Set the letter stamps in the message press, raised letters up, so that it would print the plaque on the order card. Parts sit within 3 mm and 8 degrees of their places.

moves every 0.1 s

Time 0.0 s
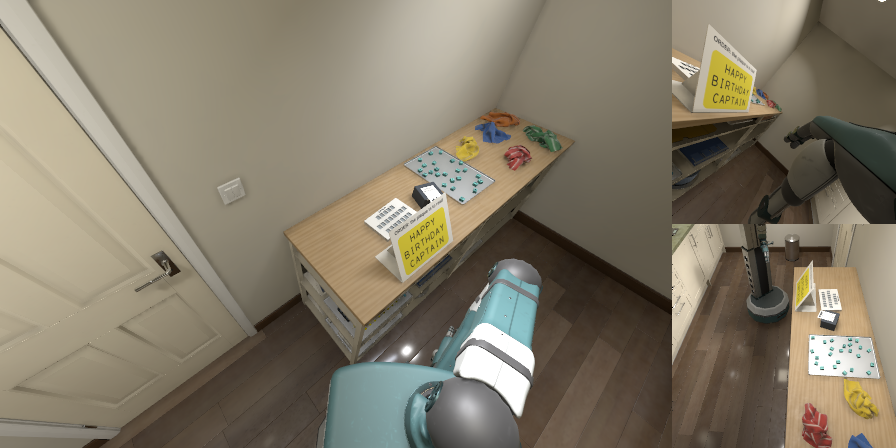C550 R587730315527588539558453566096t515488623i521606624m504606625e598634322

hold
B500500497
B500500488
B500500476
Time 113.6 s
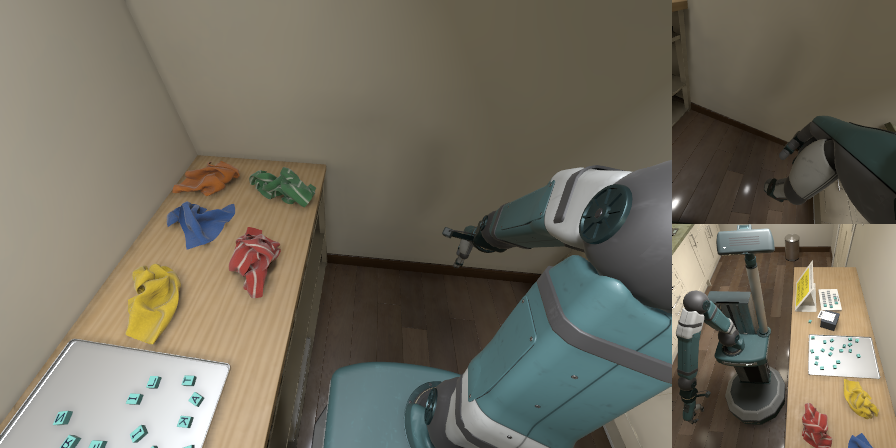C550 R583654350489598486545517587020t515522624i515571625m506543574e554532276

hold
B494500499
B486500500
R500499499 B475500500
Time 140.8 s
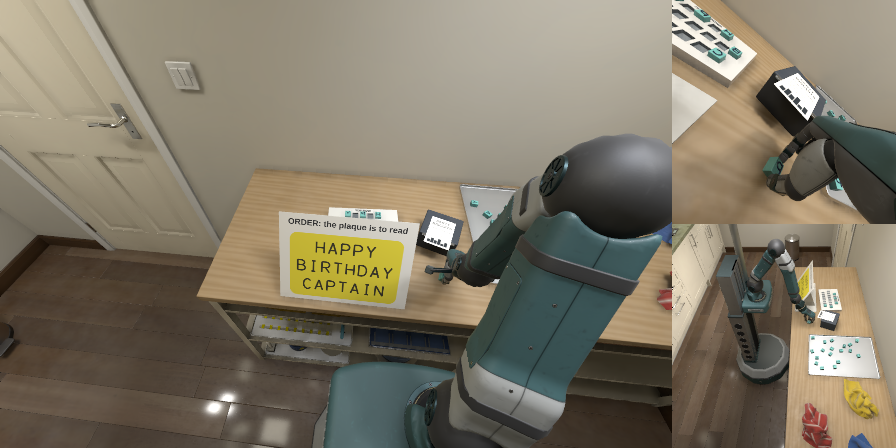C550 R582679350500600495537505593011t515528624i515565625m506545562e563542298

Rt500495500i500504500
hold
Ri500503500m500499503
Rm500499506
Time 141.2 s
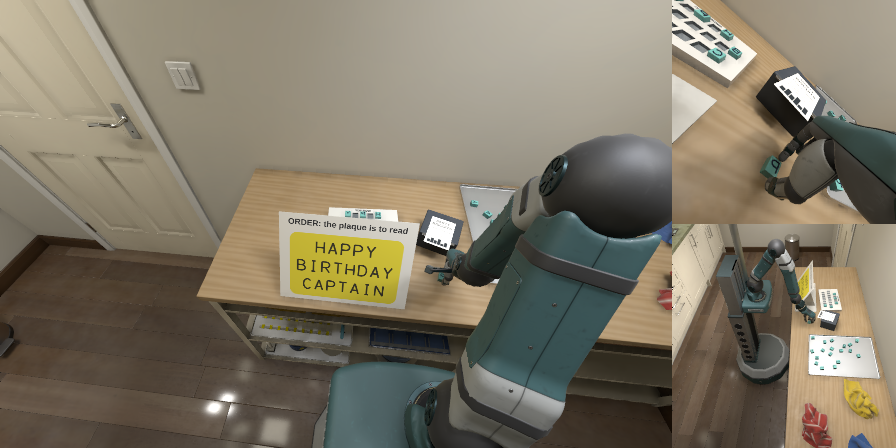C550 R582680350500600495537505593017t515524624i515568625m506544563e563542298

hold
Rm500500506
Rm500500505
Rm500500505
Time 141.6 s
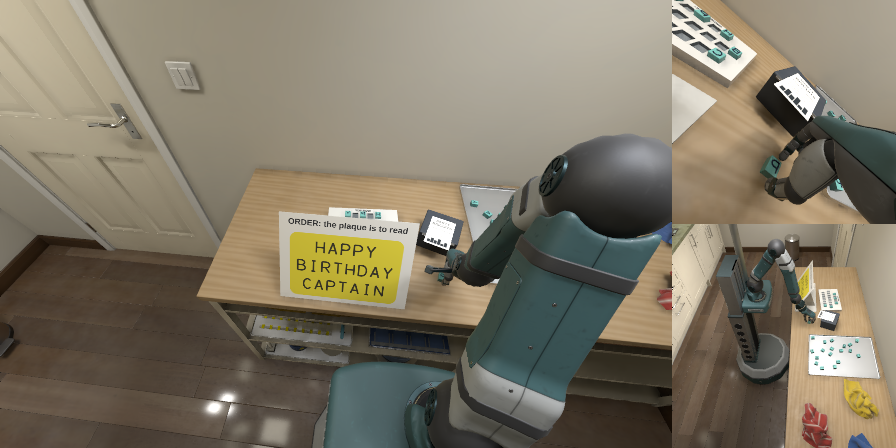C550 R582680350500600495537505593018t515524624i515570625m506543570e563542298

hold
R500499500t500499500i500502500m500500502
R500496500
R500491500i500501500m500500501
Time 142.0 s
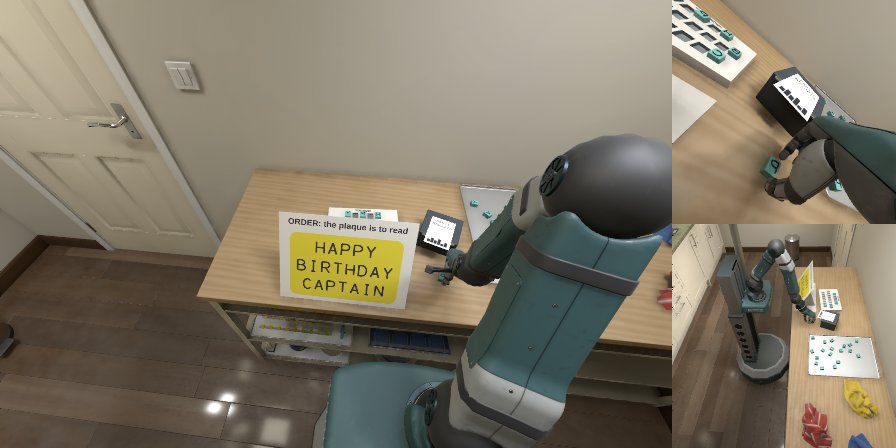C550 R582679350500600495537505593019t515523624i515571625m506543574e563542297

R500484500
R500481499
R499486500
R498495501500499500500
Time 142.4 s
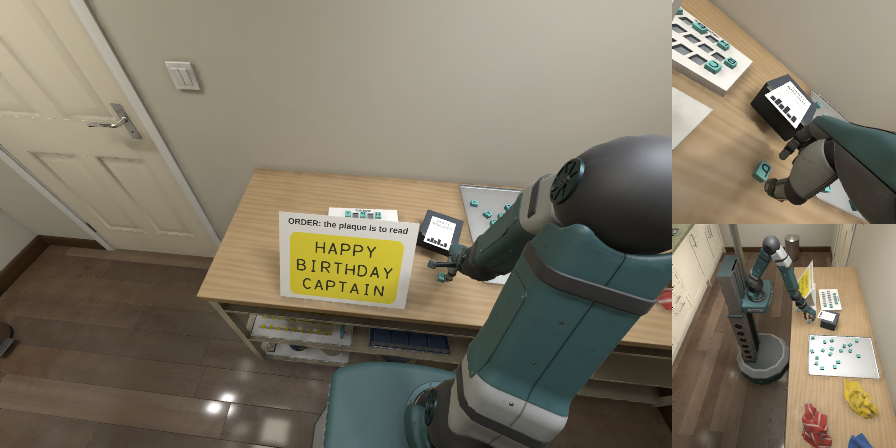C550 R582673350500600495537505593019t515523624i515571625m506543574e561538291

R497501502499497499500
R497503502499497499500
R497505501500498499500
R498508501
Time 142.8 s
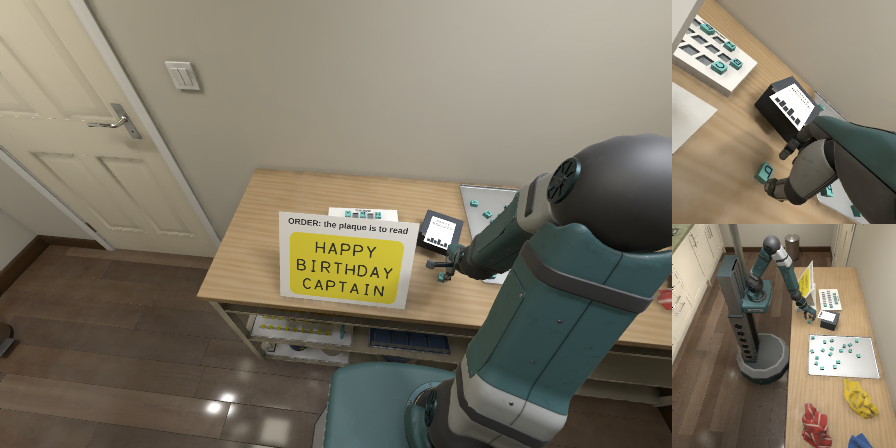C550 R581674351501600494534505594019t515523624i515571625m506543574e560539292

R499513500500499500500
R500516500t501504500i500495500
R500514500
R500509500500500500500t500504500i500495500
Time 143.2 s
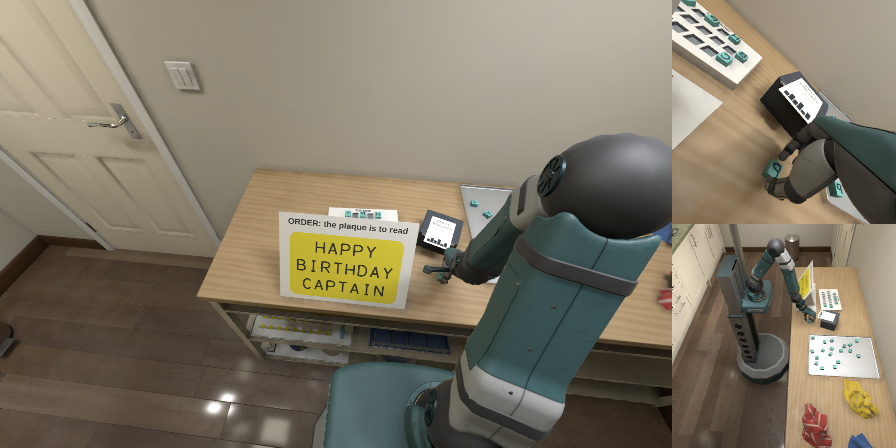C550 R580679350501600494533505594015t515525624i515568625m506543574e563542298

R500504500t500503500i500495500
Rt500503500i500495500
Rt500503500
R500499500t500501500i500498499
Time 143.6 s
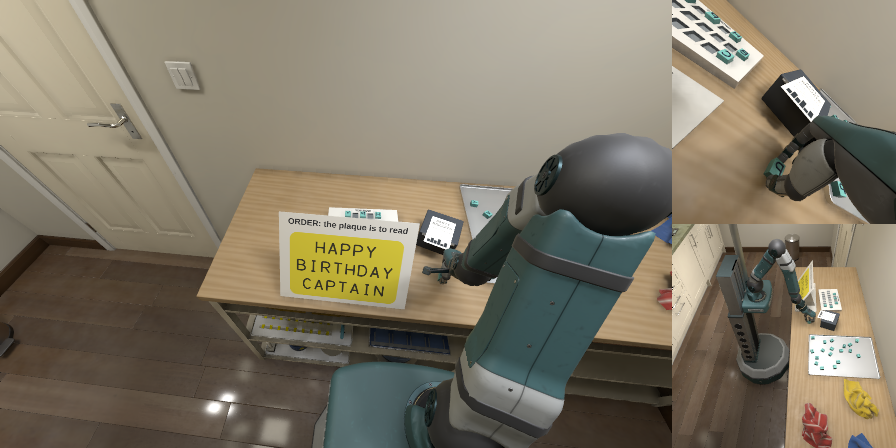C550 R580680351501600494533505594011t515528624i515564626m507543574e563543299

R500495500t501504499i501495498m500500499
R500489500t501508498i502491497m500500497
R499480501t501510497i502491497
R497472504i501491498m500500497
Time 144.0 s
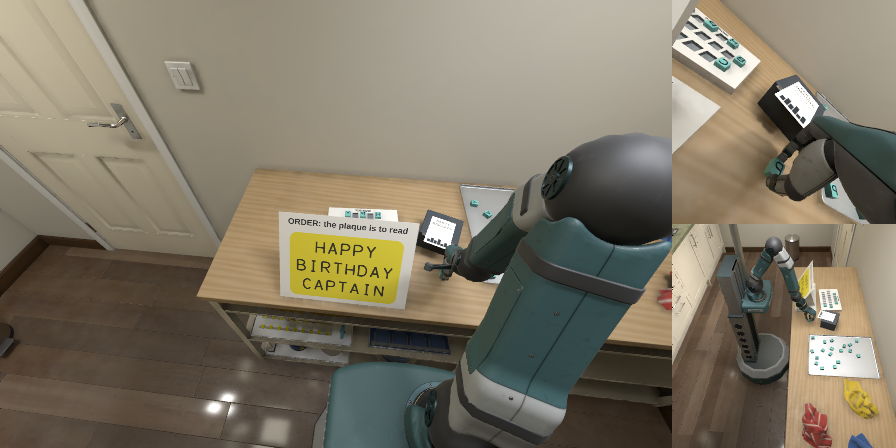C550 R580674351501600494533505594009t516529624i516563625m507543571e561540295

R491466516500498501500m500500497
R484462530499496502500m500500497
R474459544498494503500m500500497
R466457553498493504500
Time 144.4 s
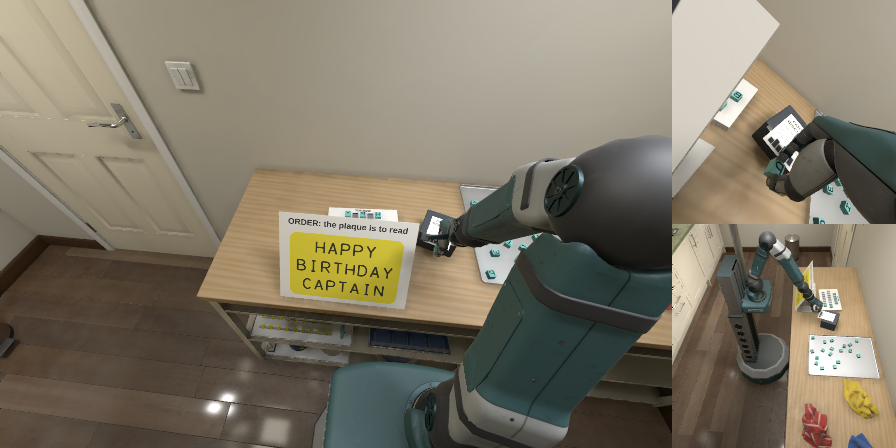C550 R572658365498600493526507596009t516529624i516563625m507544568e555535286

R459463556498493504500m500500497
R456472555498493504500
R452484552498494504500
R450494550498494504500i501490497m500500497
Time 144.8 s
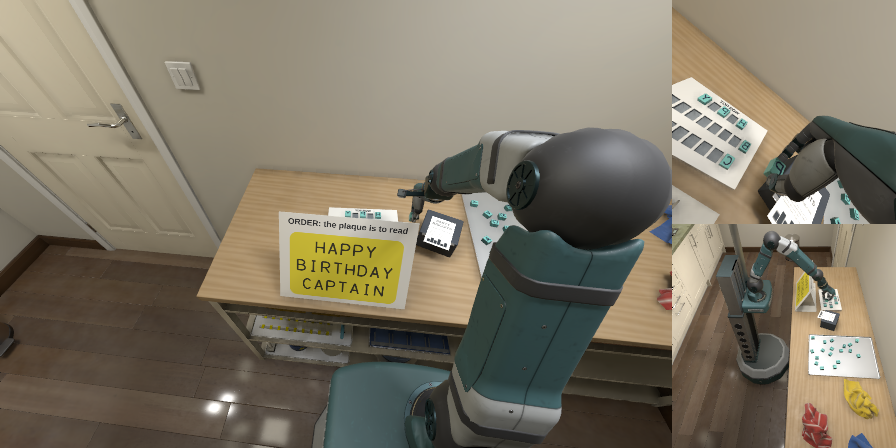C550 R555648386494599489517512598009t516529624i516563625m507544565e550538292

R447506546498495504500
R445516544498495504500
R442528541498495503500m500501499
R442537538498495503500
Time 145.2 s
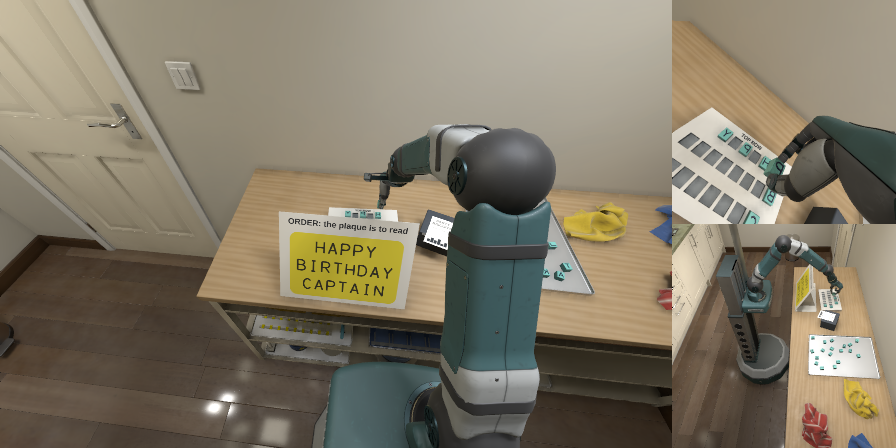C550 R533655404490598484509517598009t516529624i515563625m507544563e544547309

R448541531498496503500
R457539523499497502500
R472530513
R486520506
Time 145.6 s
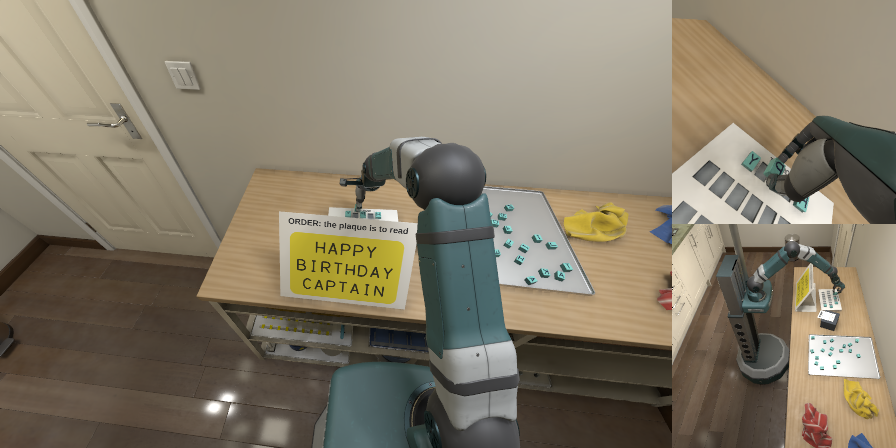C550 R518669412489598481504519598010t516529624i515563625m507545563e537560321

R496511501501500501500
R499507500
hold
R500502500
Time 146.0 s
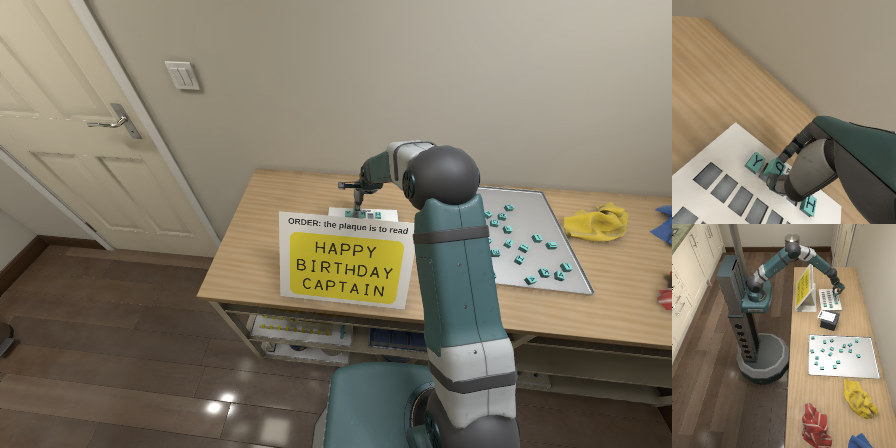C550 R517671412489598482504519598010t516529624i515563625m507545563e536562323

hold
hold
R500502499502499500500
R499503498504498500500
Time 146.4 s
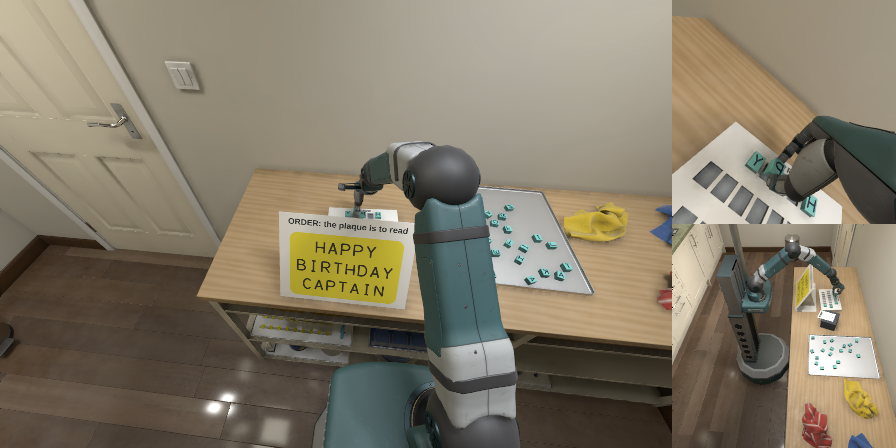C550 R517672412489598483504517598010t516529624i515563625m507545563e536562323

R499506498
R500508499501499500500
R500508500
R500505500
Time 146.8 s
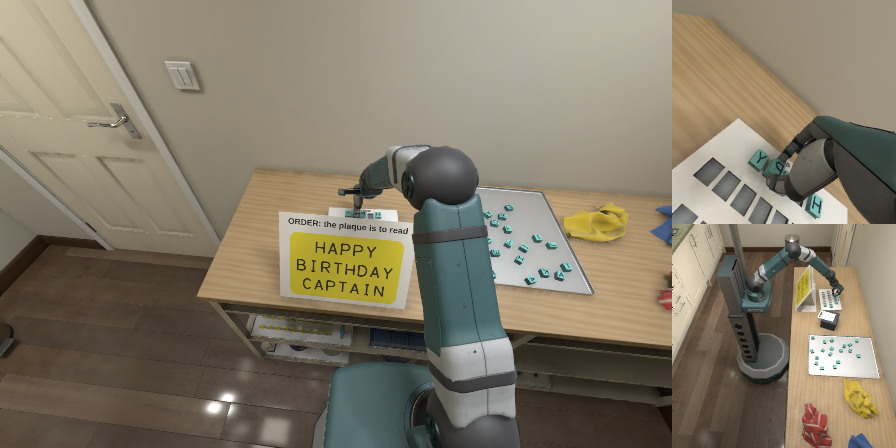C550 R517675412489598485502515599010t516529624i515563625m507545563e536563323

R501502500t500509498
R503501501501500500500
R503501501502500500500
R501501500503500500500
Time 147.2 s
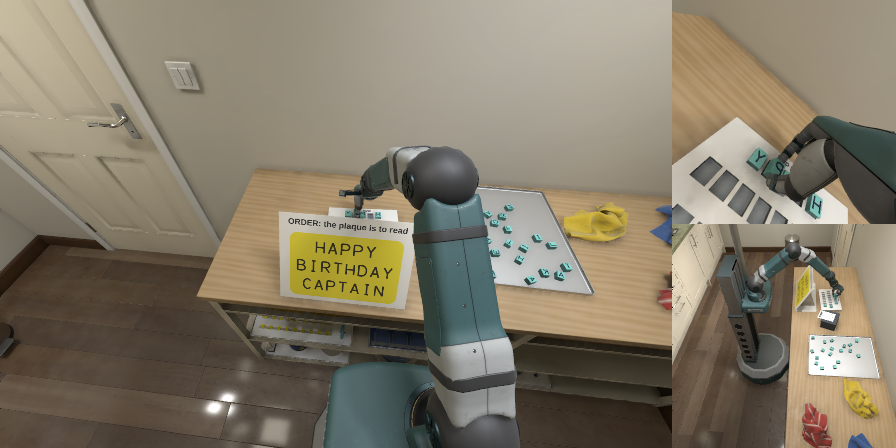C550 R518675412489599487502513599010t515529624i515563625m507545563e536563324

R500501498505500501500
R500501498507500501500
R501502498507500501500
R500502498506500501500
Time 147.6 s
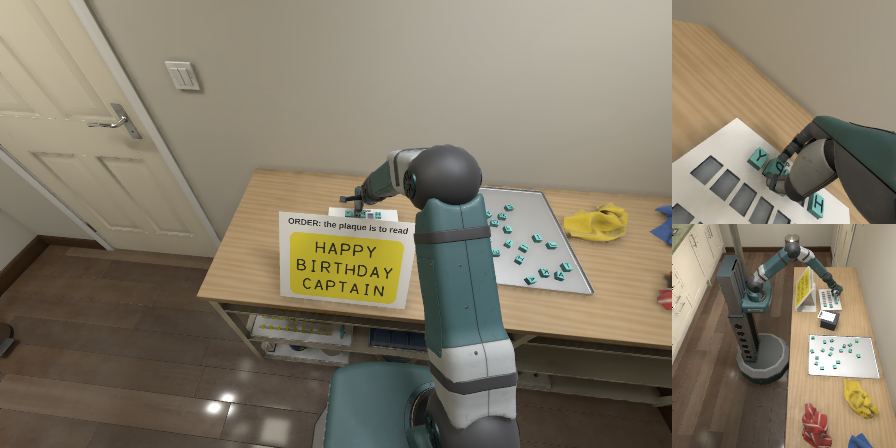C550 R518676412488599496502505600010t515529624i515563625m507545563e536562323

R500502498504500501500
R500501498503500501500t499507498i501493498
Rt500502500i501498500
Rt500499500i500501500
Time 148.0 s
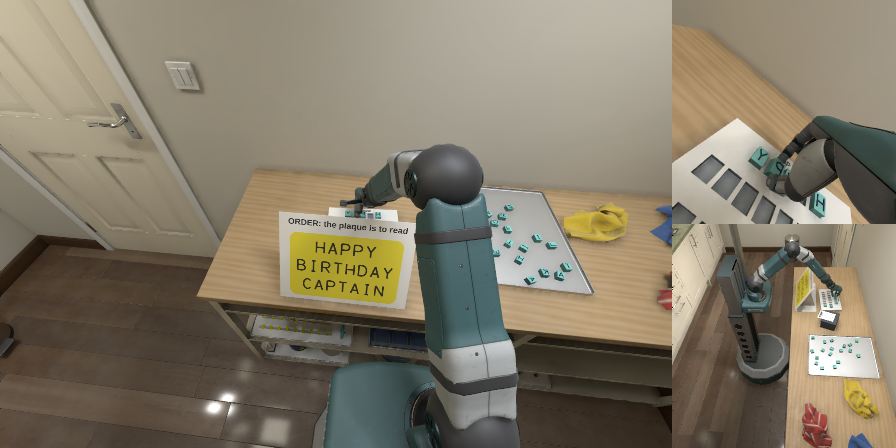C550 R518676411487599500502501600011t515528624i515564625m507545563e536561322

Rt500497500i500503500
Rt500497500i500503500
hold
Rt500499500i500503500m500499503
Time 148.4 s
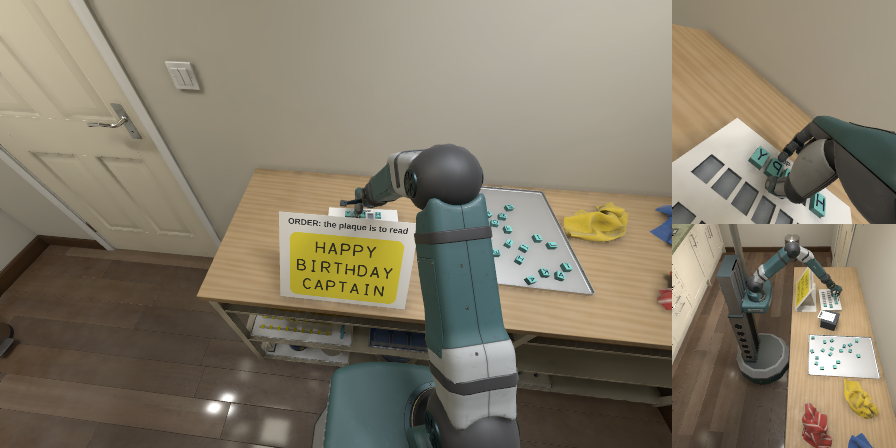C550 R518676411487599499502501600015t515525624i515567625m507545563e536561322

Rm500499506
Rt500499500m499500507
Rm499500506
Rm500500502
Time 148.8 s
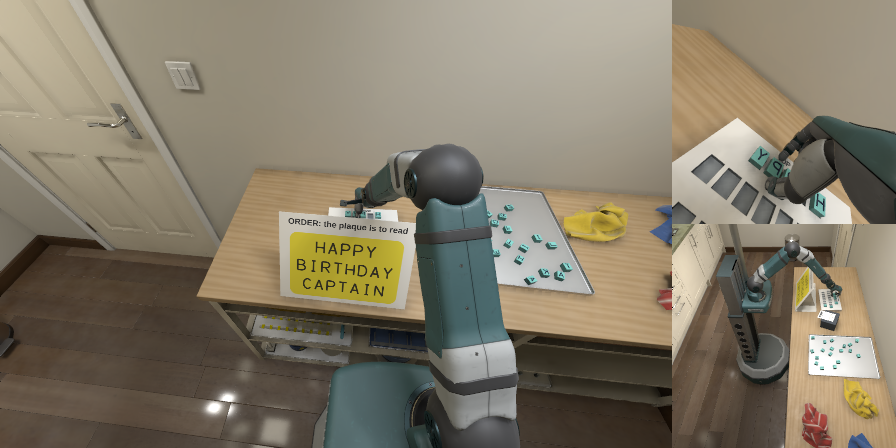C550 R518677411487599499502501600016t515525624i515569625m506544570e536561322

Rm500500502
Rm500500502
hold
Rm500500502
R500499500m500500502
R500494500m500500502
R500488500
